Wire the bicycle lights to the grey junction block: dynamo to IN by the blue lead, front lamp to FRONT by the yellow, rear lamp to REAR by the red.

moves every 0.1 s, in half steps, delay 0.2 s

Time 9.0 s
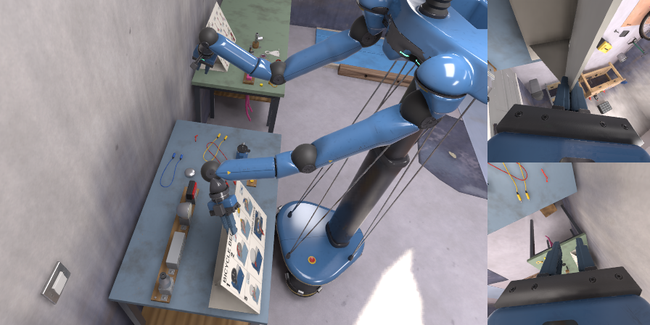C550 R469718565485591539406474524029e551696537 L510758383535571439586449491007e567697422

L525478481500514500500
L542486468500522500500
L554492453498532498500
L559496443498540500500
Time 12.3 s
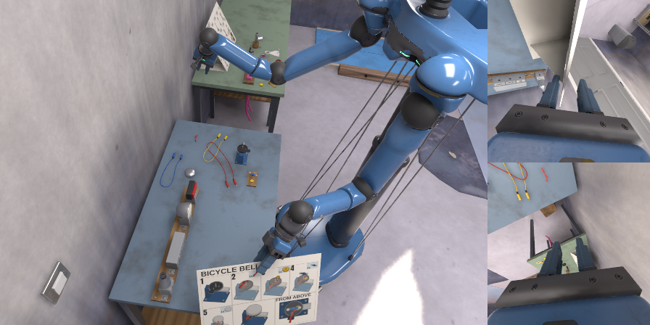C550 R470719566486591539406475525029e552696538 L532753352449571451513450414036e629731420

R518536533497506490500 L519458589516498501500
R518542537497506490500 L506470608522500501500
R518544539495504490500 L496476620526500501500
R520544541495504488500 L495478624528500503500
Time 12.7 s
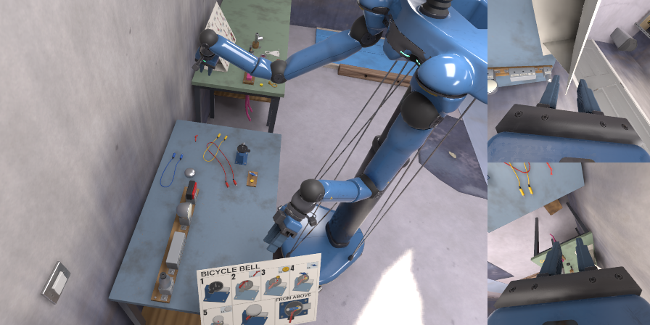C550 R473725573493592537406481528029e552697541 L539742368449573455514456412036e635732424

R522544541495506488500 L497478626528500503500
R522542541495506490500 L497478626528500501500
R520540537496506492500 L495476626530500500500
R518536533496504492500 L495476624530500502500
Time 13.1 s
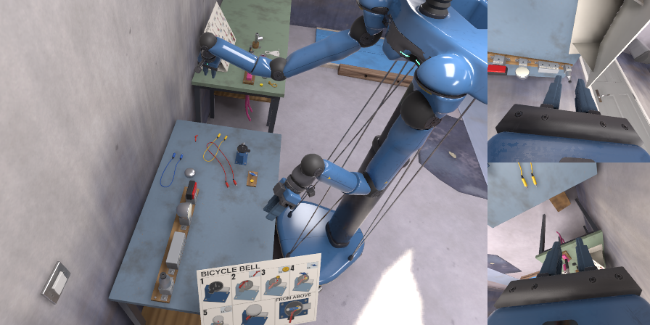C550 R478735581502594534406490532029e553696546 L539737395448580470515474405029e636732425

R513530527498504492500 L496476620528502503500
R509524522498504494500 L496478612526502501500
R509516514498502496500 L497482590520502501500
R507508510 L497488560514500501500
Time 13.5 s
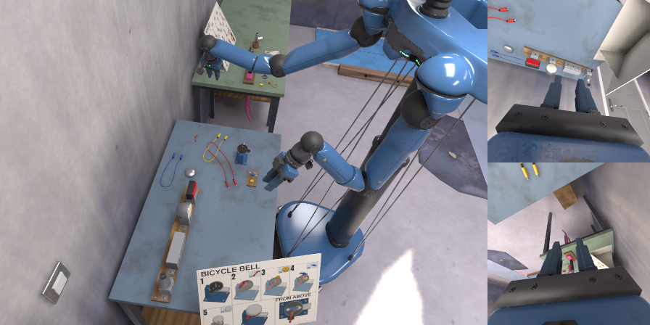C550 R481744589510594531407497536029e553695551 L538731422447584487515494401029e632732426

R504504504500500498500 L500494532508500500500
hold
hold
hold
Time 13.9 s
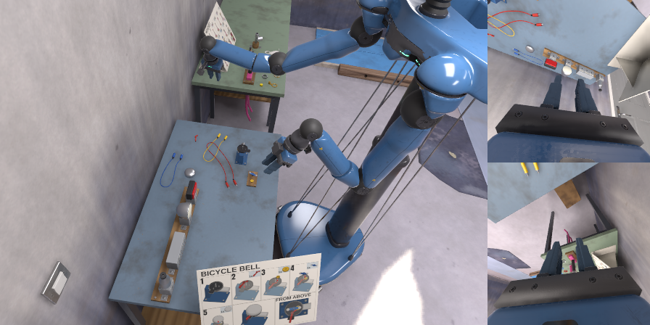C550 R483746591512595530407500537029e553694552 L538729436447585496515505401029e628731428

hold
hold
B500501501
B504505505
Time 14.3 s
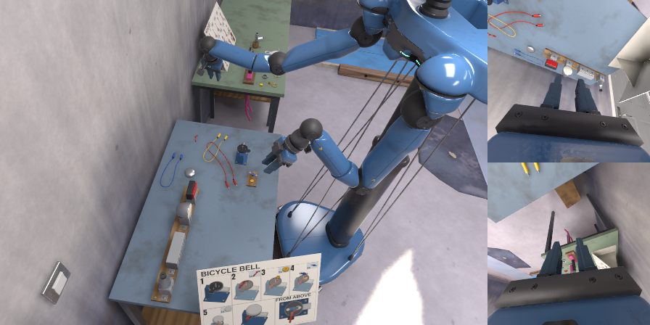C550 R483746591512594530407500537029e552694552 L538729436447585496515505401029e628731428

L500498500 B510511512
L498500496502500500500 B517518520
B522524526
B526529531
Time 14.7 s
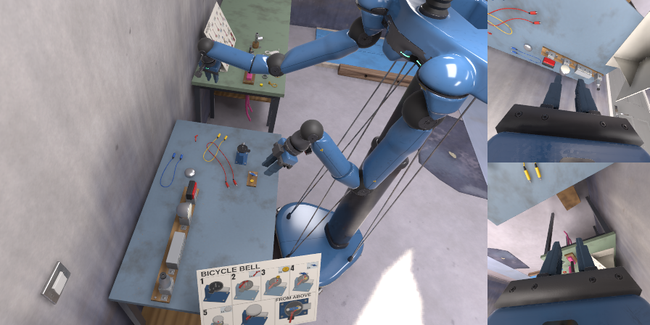C550 R477746582511595530406500534029e547694544 L537728429447584494518505402029e627731422

B528531534
B528531534
B527529532
B524526530
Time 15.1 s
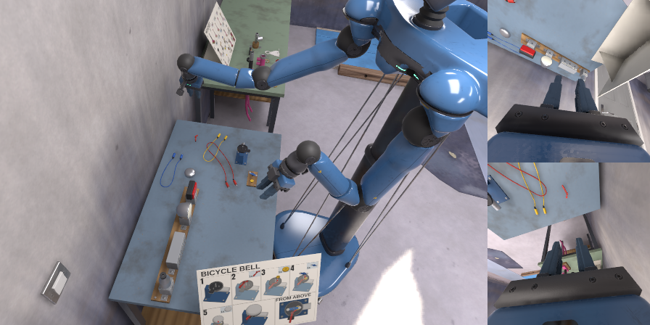C550 R459746551509594532403500525029e535694525 L532729404448585491527506404029e624731409

B520522525
B514516518
L502498504 B508509510
hold
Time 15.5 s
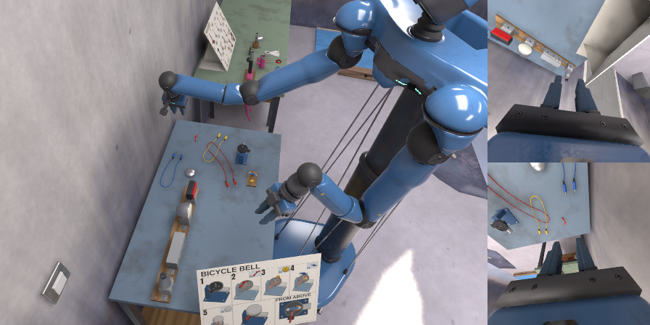C550 R445746522506594533401500517029e523694500 L531729381449585486535506406029e622731393

hold
hold
hold
hold
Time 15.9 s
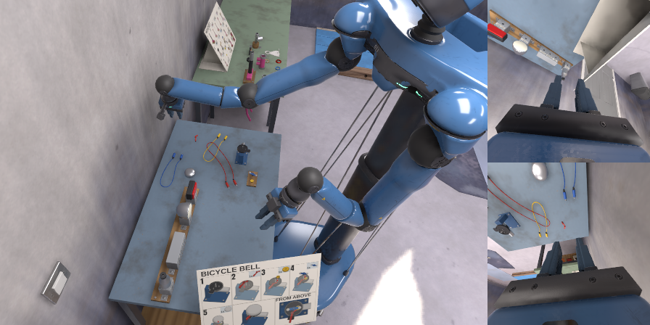C550 R444746518505594532401500516029e521694495 L531728379449585486536506407029e621731390

hold
hold
hold
hold
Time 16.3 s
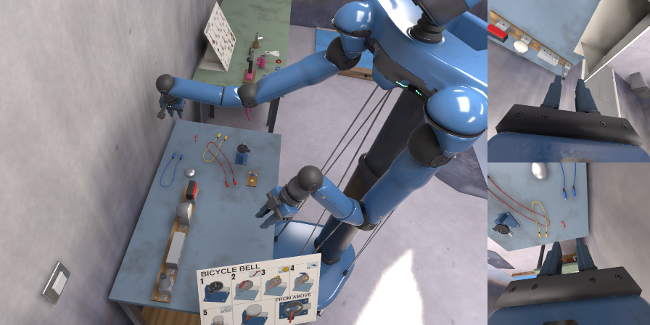C550 R444746518505594532401500516029e521694496 L531729379449585486536506407029e622731391

hold
L502500502
R500506500e500508500 L500508500e500508500
R500516498e500518500 L500518498e498518500
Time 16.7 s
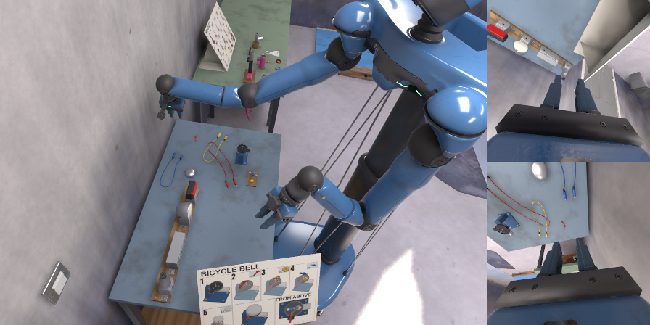C550 R444746519505595532401500516029e521694496 L531728379449585485536506407029e621731390

R500526498e500528500 L500526498e498528500
R500534498e500536500 L500534498e498536500
R500544500e500542500 L500542500e500542500
R500550502e500544500 L500550502e506544500
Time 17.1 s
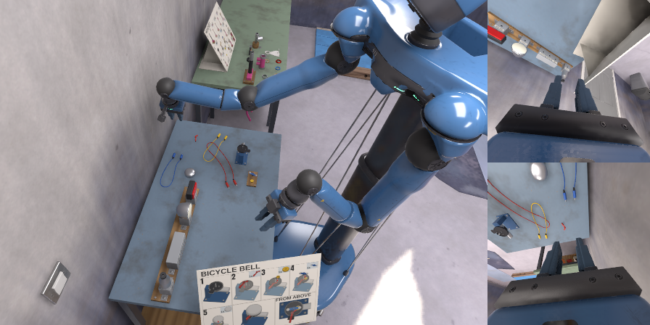C550 R444752518505594532401500516029e521700496 L531735379449585486536506407029e622737390

R500550502e500542500 L500550502e506542500
R502548500e500542500 L502546500e506542500
R500542498e500542500 L502542500e502540500
R500540498e500542500 L500542500e500542500
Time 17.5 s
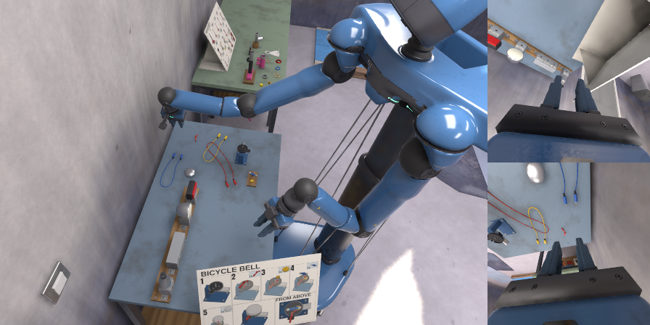C550 R444762519506594532401500516029e521707496 L531744379449585485536506407029e623744390

R500540500e500542500 L500542500e500542500
R500538500e500542500 L500538500e498540500
R500538500e500540500 L500538500e500540500
R500538500e500540500 L500538500e498540500
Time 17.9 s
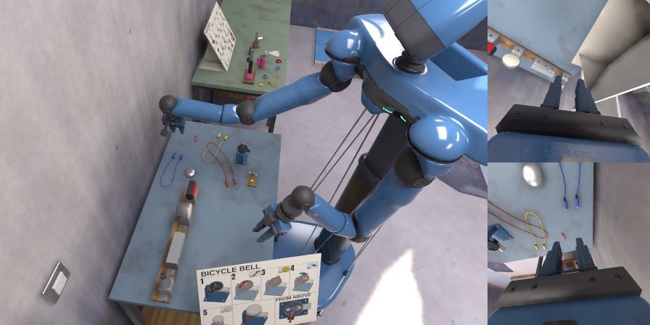C550 R444771518505594532401500516029e521716496 L531754379449585486536506407029e623754390

R502540500e500542500 L502540500e500540500
R502540500e500540500 L502540500e502540500
R500538500e500538500 L500538500e500540500
R500538500e500540500 L500538500e498540500
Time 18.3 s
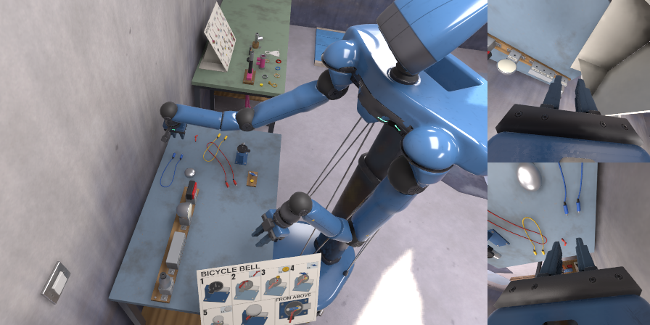C550 R444780518506594532401500516029e521725496 L531763379449585486536506407029e623763390

R500538500e500540500 L500538500e498540500
R500538500e500540500 L500538500e500540500
R500538500e500540500 L500540500e500540500
R500540500e500542500 L502540500e500540500
